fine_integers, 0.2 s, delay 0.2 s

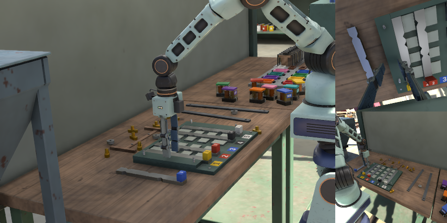R 461 282 950, 0 -1 -100, -1 -100 1, 45. Base. Camera -335 1634 1539, 49 -83 -28, -87 -49 -6
46094,28157,94951,31337,-123,36,4451,0,0,0

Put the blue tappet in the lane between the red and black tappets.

46665,36533,94422,31395,-117,61,4451,-4,-3,0
